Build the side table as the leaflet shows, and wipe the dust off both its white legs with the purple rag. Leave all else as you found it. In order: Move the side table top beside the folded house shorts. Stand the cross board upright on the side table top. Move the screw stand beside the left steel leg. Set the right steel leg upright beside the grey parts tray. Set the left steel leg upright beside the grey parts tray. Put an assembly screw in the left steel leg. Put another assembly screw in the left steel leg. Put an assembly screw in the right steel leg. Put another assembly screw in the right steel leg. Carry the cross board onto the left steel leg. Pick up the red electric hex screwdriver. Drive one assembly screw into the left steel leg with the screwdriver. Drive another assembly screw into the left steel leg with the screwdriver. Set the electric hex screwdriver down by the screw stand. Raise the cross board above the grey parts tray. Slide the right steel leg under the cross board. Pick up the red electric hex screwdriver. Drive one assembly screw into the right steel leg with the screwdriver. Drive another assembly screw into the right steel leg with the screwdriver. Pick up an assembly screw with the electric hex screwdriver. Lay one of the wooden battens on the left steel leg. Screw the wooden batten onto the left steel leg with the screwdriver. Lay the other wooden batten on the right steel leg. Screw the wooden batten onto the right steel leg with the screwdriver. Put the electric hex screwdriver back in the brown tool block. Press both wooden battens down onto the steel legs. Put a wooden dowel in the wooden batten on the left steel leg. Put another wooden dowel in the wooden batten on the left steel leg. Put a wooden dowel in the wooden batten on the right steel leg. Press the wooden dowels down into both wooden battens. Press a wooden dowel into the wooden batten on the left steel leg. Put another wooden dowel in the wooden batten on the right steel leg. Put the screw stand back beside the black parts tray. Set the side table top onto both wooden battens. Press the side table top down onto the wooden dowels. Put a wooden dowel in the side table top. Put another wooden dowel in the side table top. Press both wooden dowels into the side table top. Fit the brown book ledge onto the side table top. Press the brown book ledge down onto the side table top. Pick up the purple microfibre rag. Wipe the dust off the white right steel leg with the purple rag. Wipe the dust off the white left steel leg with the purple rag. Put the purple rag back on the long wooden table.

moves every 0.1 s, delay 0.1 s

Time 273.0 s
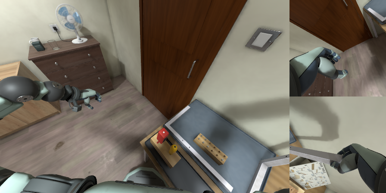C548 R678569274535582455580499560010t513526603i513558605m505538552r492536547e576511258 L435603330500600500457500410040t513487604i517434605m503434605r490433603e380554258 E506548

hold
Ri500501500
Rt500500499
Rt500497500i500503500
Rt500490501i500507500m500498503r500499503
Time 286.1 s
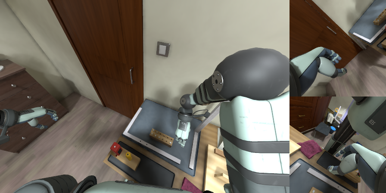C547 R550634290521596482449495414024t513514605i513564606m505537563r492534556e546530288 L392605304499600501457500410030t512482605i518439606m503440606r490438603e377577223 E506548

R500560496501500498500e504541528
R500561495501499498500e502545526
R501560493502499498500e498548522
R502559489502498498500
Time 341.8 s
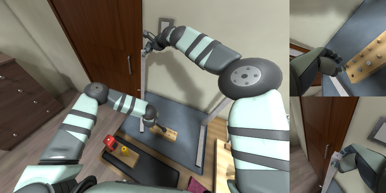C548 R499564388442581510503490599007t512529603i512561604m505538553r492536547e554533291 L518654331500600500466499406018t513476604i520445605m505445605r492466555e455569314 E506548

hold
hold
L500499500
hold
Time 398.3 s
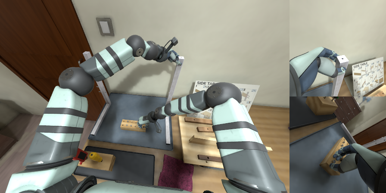C548 R499661324499600500401499512017t513524605i520553605m505555605r492534556e562558302 L547566370582557490488500401021t513478604i519445605m505445605r492464547e448550310 E506548

R504501497t500500499i500495500m500495500 L500500499
Rt500498500i500495500m500495500
R501501499500500499500i500495500m500495500
Ri500494500m500495500
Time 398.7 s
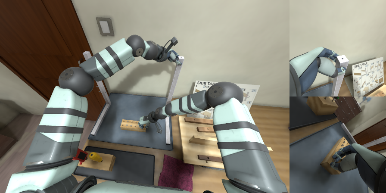C548 R500661324499600500401499512010t512526604i520549606m505548605r492534556e563557302 L547566370582557490488500401021t513478604i519445605m505445605r492464547e448550310 E506548

Ri500493500m500495500
Rt501506499i499497499m500498499
Rt501510498i498496498m500498498r500500498
R502501498t501510497i498497498m500498498
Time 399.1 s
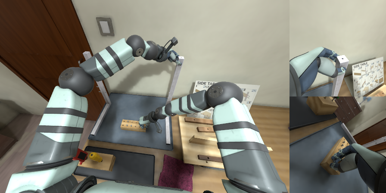C548 R500661324500600500401500512006t512526605i521545606m505543605r492534556e563557302 L547566370582557490488500401021t513478604i519445605m505445605r492464547e448550310 E506548

Rt501508498i499495498m500497499r500500497
R501499499
R501497499t500504499r500500498
R500490499t500505499m499497499r500500498
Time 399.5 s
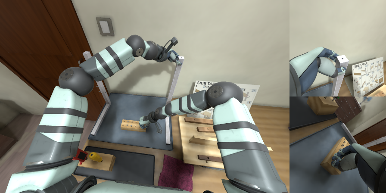C548 R500661324500600499401500512000t513532604i520544605m505542604r492534553e563557302 L547566370582557490488500401021t513478604i519445605m505445605r492464547e448550310 E506548

R500482499r500500498
R501472500500501500500i499496499r500500498
R504466501499502502500i499495498m500498499r500500498
R514468505495505506500 Lt501479493
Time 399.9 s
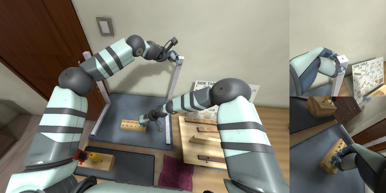C548 R500651324500600499401500513000t512532604i520543605m504541604r492534550e565549298 L547566370582557490488500401021t513478604i519445605m505445605r492464547e448550310 E506548

R524473509491509511500t501506498r500501498
R535480513488513516500
R541485516486515519500
R544487517485516519500e554530484
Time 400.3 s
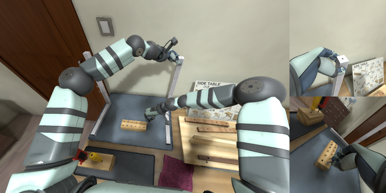C548 R511641328480597486406485529000t512532604i520542605m505541604r492535548e586552293 L547566370582557490488500401021t512478604i519445605m505445605r492464547e448550310 E506548

R544486517485517519500t501506498i499497499r500501499e548530481
R547485517485517520500e542531479
R550484517485517520500e537531477
R552483518486517520500e532532476
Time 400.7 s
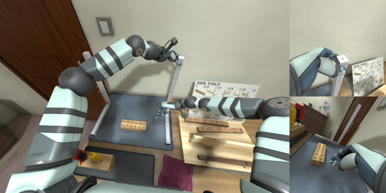C548 R528635335452584476421470553000t513533604i520543605m505541604r492536547e601561286 L546566370582557490488500401021t512478604i519445605m505445605r492464547e448550310 E506548

R553482518486517520500e527533477
R553483518486518519500e522532477
R551483518486518519500
R548482518486518520500
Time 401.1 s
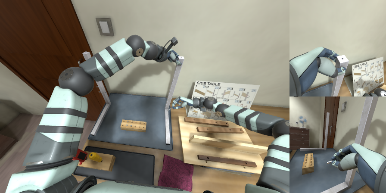C548 R550627343424560476448465578000t513533603i520543605m505541604r492536547e613574275 L546566370582557490488500401021t512478604i519445605m505445605r492464547e448550310 E506548

R543483520486518519500
R530484524486518519500i498495498
R516485529486519518500
R505487530486518517500
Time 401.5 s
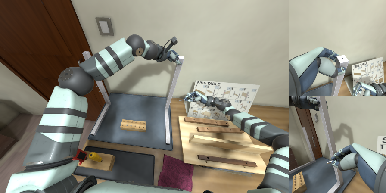C548 R568618354406531490481474595000t513533603i520543605m505541604r492536547e617585270 L546566370581557490488500401021t512478604i519445605m505445605r492464547e447550310 E506548

R500488528488516515500
R499492519492511510500
R499495510495506505500
R498497504498503502500
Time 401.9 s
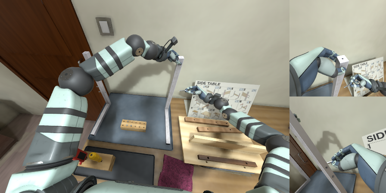C548 R570613366401510509508491599000t513533603i519543605m505540604r492536547e616588271 L546566370582557490488500401021t512478604i519445605m505445605r492464547e448550310 E506548

hold
hold
R499499498500500500500
hold
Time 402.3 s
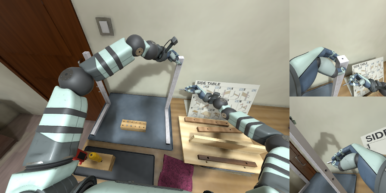C548 R570613367401509511510492599000t513533603i519543605m505540604r492536547e615587271 L546566370582557490488500401021t512478604i519445605m505445605r492464547e448550310 E506548

R499499499
hold
hold
hold
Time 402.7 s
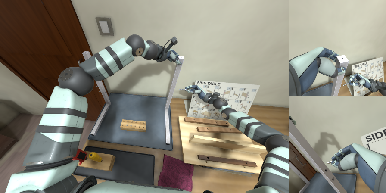C548 R570613367401509511510492599000t513533603i519543605m505540604r492536547e615587271 L546566370582557490488500401021t512478604i519445605m505445605r492464547e448550310 E506548

hold
R498499499
R497498499
hold
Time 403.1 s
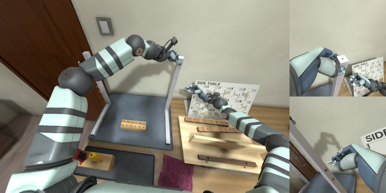C548 R570613367401509511510492599000t513533603i519543605m505540604r492536547e615587271 L546566370582557490488500401021t512478604i519445605m505445605r492464547e448550310 E506548

hold
hold
hold
hold
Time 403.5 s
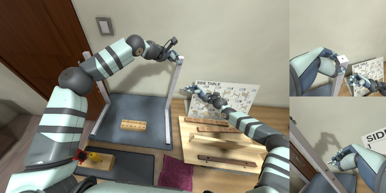C548 R569612367401509511510492599000t513533603i519543605m505540604r492536547e616587271 L546566370582557490488500401021t512478604i519445605m505445605r492464547e448550310 E506548

hold
hold
Rt500505499m500499500
hold
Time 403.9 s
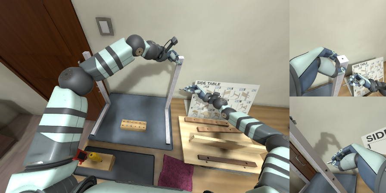C548 R569612367401509511510492599000t513533603i519543605m505540604r492536547e616587271 L546566370582557490488500401021t512478604i519445605m505445605r492464547e448550310 E506548

hold
hold
hold
hold
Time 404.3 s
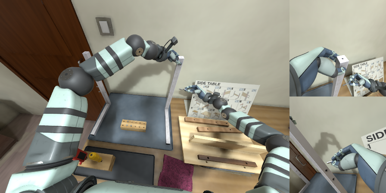C548 R569612367401509511510492599000t512533604i519543605m505541604r492536547e616587271 L546566370582557490488500401021t512478604i519445605m505445605r492464547e448550310 E506548

hold
hold
hold
hold
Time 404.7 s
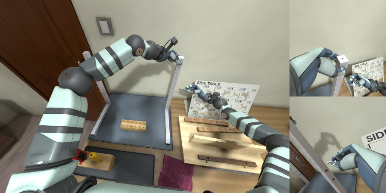C548 R569612367401509511510492599000t512533604i519543605m505541604r492536547e616587271 L546566370582557490488500401021t512478604i519445605m505445605r492464547e448550310 E506548

hold
hold
hold
hold
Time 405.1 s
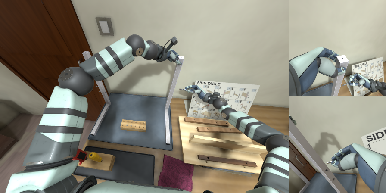C548 R569612367401509511510492599000t512533604i519543605m505541604r492536547e615587271 L546566370582557490488500401021t512478604i519445605m505445605r492464547e448550310 E506548

hold
hold
hold
hold
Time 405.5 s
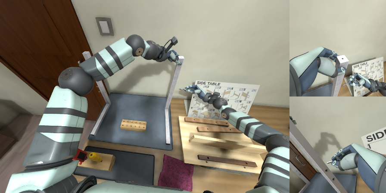C548 R569612367401509511510492599000t512533604i519543605m505541604r492536547e615587271 L546566370582557490488500401021t512478604i519445605m505445605r492464547e448550310 E506548

hold
hold
hold
hold
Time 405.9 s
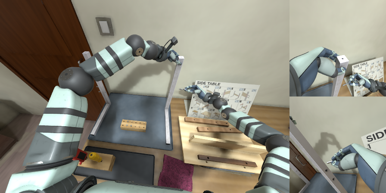C548 R569612367401509511510492599000t512533604i519543605m505541604r492536547e615587271 L546566370582557490488500401021t512478604i519445605m505445605r492464547e448550310 E506548

hold
hold
hold
hold
